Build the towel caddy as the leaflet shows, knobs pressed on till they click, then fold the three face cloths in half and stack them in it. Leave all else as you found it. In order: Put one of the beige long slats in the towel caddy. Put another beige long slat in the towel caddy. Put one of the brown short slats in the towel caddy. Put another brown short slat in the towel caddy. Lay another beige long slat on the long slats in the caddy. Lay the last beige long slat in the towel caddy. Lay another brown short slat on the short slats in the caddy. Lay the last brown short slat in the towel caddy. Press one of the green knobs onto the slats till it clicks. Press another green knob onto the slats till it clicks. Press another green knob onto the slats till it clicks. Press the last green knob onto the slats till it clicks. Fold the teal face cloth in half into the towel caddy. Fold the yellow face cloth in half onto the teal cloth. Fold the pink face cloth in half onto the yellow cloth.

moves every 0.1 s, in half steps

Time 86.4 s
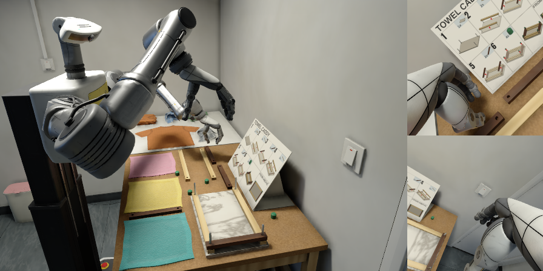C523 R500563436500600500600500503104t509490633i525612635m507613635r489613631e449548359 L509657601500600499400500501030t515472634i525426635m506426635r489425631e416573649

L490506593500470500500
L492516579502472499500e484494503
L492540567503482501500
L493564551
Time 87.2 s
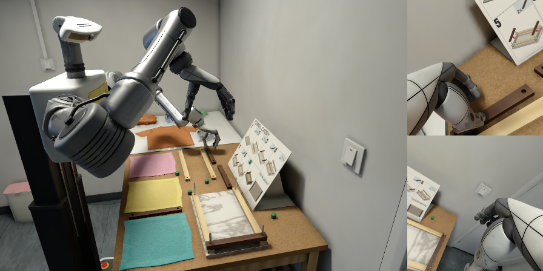C523 R500563436500600500600500503104t509490633i525612635m507613635r489613631e449547359 L507675623499600499402499482030t515472634i525426635m506426635r489425631e411582649

L497536497
L497524497
hold
L497502499
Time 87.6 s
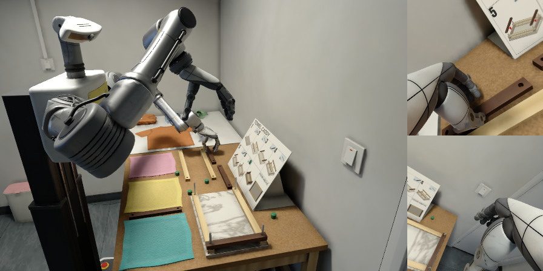C523 R500563436500600500600500503104t509490633i525612635m507613635r489613631e449547359 L507682623500600499402500482030t515472634i525426635m506426635r489425631e412587648

hold
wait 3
L499498498
L501498496
hold
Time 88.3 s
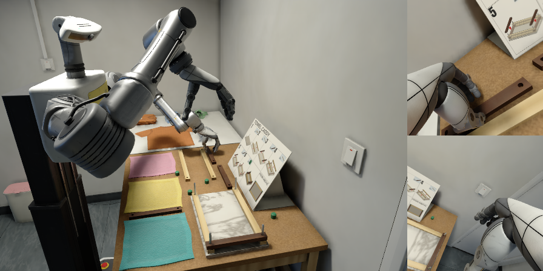C523 R500563436500600500600500503104t509490633i525612635m507613635r489613631e449547359 L507682622500600499402500482030t515472634i525426635m506426635r489425631e412587648

hold
hold
L497502499
L497508499502500499500
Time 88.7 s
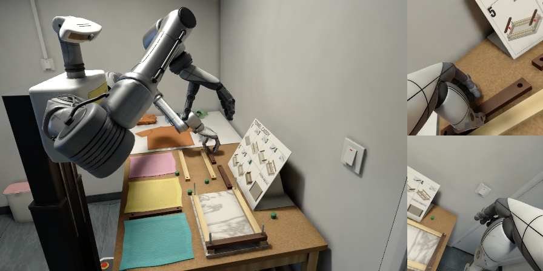C523 R500563436500600500600500503104t509490633i525612635m507613635r489613631e449547359 L507683622500600500402500482030t515472634i525426635m506426635r489425631e412587648

L500512500e509508497
L502510499
L504504501
L504500501
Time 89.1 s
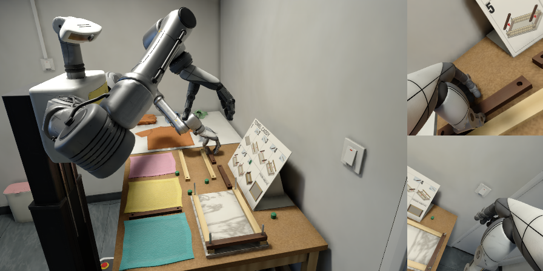C523 R500563436500600500600500503104t509490633i525612635m507613635r489613631e449547359 L508685622500600500402500482031t515473634i525426635m506426635r489425631e413589648

L506498500
L506500500
L504502501t500500501
L500504500
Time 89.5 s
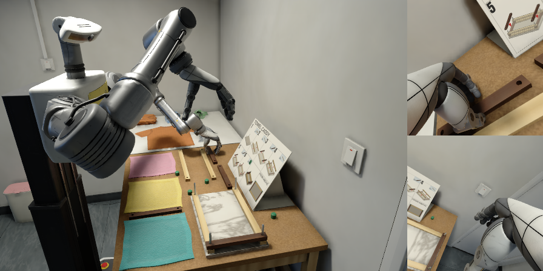C523 R500563436500600500600500503104t509490633i525612635m507613635r489613631e449547359 L509685623500600500402500482031t515473634i525426635m506426635r489425631e414589647

L497504499
L495506498t500499500
L493506498
L493504498
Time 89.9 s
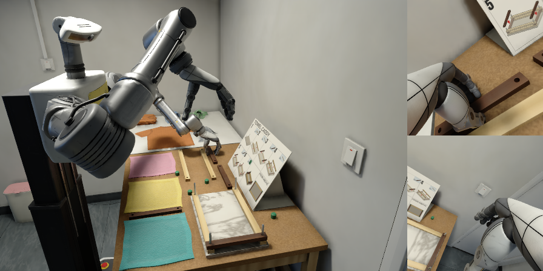C523 R500563436500600500600500503104t509490633i525612635m507613635r489613631e449547359 L509687622500600500402500482031t515473635i525426635m506426635r489425631e414590647

hold
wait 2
Lt501495500i500503500m500503500r500504500
Lt501494500i500504500m500505500r500505500
Li500504500m500505500r500505500
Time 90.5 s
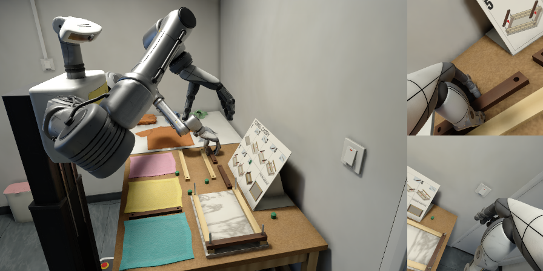C523 R500563436500600500600500503104t509490633i525612635m507613635r489613631e449547359 L509687622500600500402500482027t515470635i525428635m506427635r489427631e413591647

Lt500496499i500501500m500501500r500503500
Lt501488497i499505499m500502499r500505500
Lt502481494i499509497m500504498r500504500
Lt502481494i499510497m500505498r500504499
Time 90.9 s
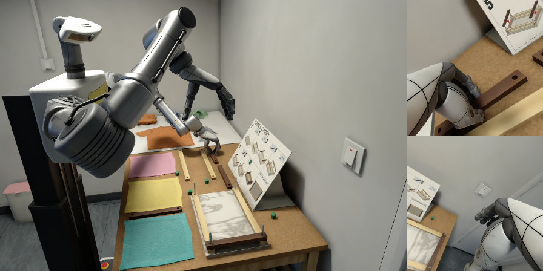C523 R500563436500600500600500503104t509490633i525612635m507613635r489613631e449547359 L509687622500600500402500482020t516466634i524430635m506430635r489431632e413591647

Lt501482494i499510497m500506498r500505498
Lt501483494
Lt501483494r500504499
Lt501484495r500503499
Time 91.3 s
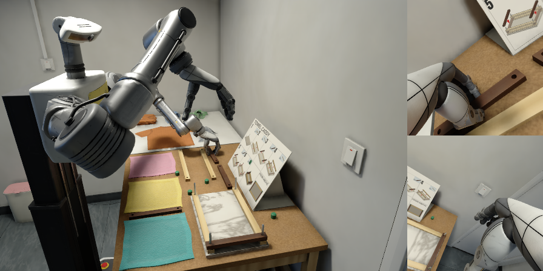C523 R500563436500600500600500503104t509490633i525612635m507613635r489613631e449547359 L509687622500600500402500482019t516466634i524430635m506431635r489432631e413591647

L500494500t501483495
L499486498t501482494
L497474499t501482494
L497464499t501483495m500504499
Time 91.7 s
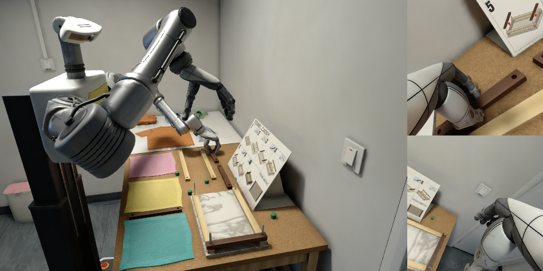C523 R500563436500600500600500503104t509490633i525612635m507613635r489613631e449547359 L509685622500600500402500482019t516466634i524431635m506431635r489432631e413589647

L499452498t501484495
L500442500t501484495
L497430499t500484495i500509497
L497420499t500485496i500508498
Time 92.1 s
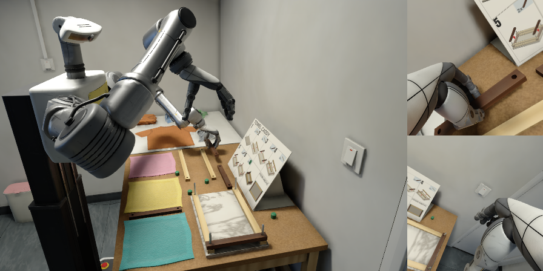C523 R500563436500600500600500503104t509490633i525612635m507613635r489613631e449547359 L509674622500600500402500482019t516466634i525431635m506431635r489432632e412580649

L499412496t500485496
L497408492t500485496
L497418480500506500500t500486496i499507498
L498442465500516500500t500487496i499506498r500503499
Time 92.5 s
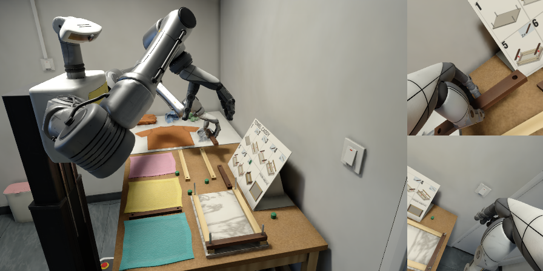C523 R500563436500600500600500503104t509490633i525612635m507613635r489613631e449547359 L509658621500600500402500482020t516466634i525431635m506431635r489432632e410568651

L499468448500526500500t500489497m500503499e511480496
L500486432500532500500t500489497i499505499r500502499
L501496423498534501500t500489497m500502499
L499500418498536501500t500489497
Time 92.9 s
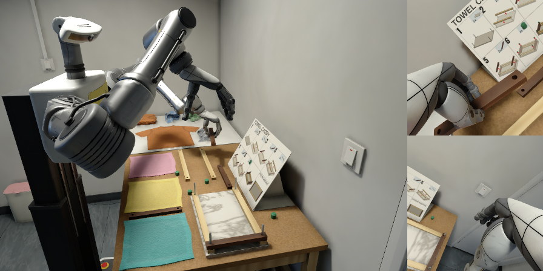C523 R500563436500600500600500503104t509490633i525612635m507613635r489613631e449548359 L509652608500600500400500504020t516467634i524430635m506431635r489431631e413566650

L498498416500538500500t499490497
L496498417500536500500t499490497
L498498416498536501500t499490497
L499498418498536501500t499489497i500506498m500503499
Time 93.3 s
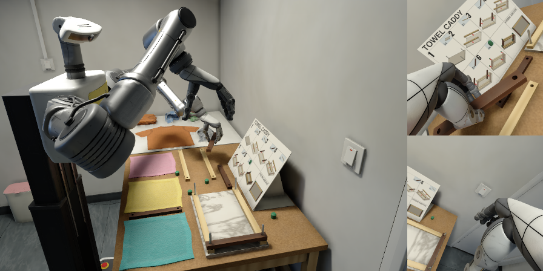C523 R500563436500600500600500503104t509490633i525612635m507613635r489613631e449547359 L509653591500600500405500530020t516467634i524430635m506431635r488431631e419569649

L498498416498536501500t499488497
L498498416500536500500t499487497i500507498e551510482
L499500418499536498500t499486496m500504499e551504482
L499498418497536499500t499486496e552508480
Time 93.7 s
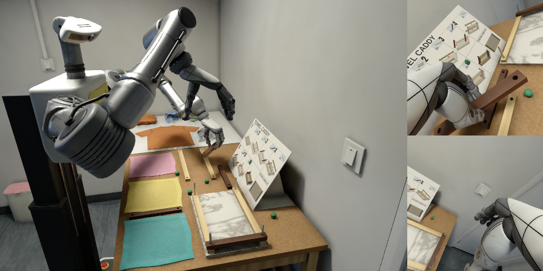C523 R500563436500600500600500503104t509490633i525612635m507613635r489613631e449548359 L509653576500600500414500551020t516467634i525431635m506431635r489431631e428571645

L499498418498536501500t499488496i499506498m500503499e553508477
L498498416500536500500t499489497i499505499
L498500416500536500500t499490497
L497500418498536501500t499489497
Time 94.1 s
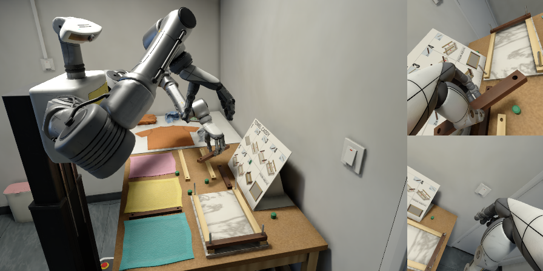C523 R500563435500600500600500503104t509490633i525612635m507613635r489613631e449548359 L509653559500600500430500571020t516467634i525431635m507431635r489431631e439573640

L499496418498536501500t499489497
L499498418500536500500t499490497
L499498418500536500500t499490497
L497498418498536501500t499490497m500502499
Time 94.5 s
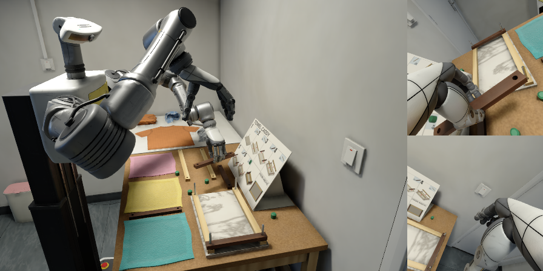C523 R500563435500600500600500503104t509490633i525612635m507613635r489613631e449548359 L509653540500600499453500589020t516467634i525431635m507431635r489431631e452573631

L496498423498534501500t499490497e566486445
L499498430499532498500t499489497m500503499e561482445
L498498446499528498500t499488497i499506498e547488454
L498498465500524500500t499486496i499507498
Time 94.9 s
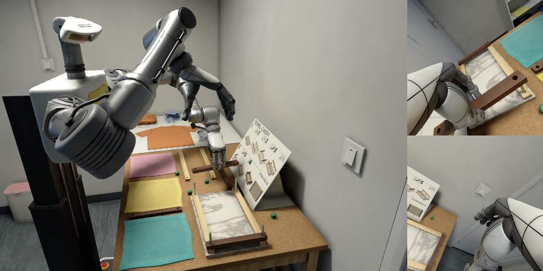C523 R500563435500600500600500503104t509490633i525612635m507613635r489613631e449547359 L509653525500600499475501597020t516467634i525431635m507431635r489431631e464570621

L496500478498520501500t499487496
L498504482498514501500t499487496
L498510482500508500500t499487496
L499516479t499487496
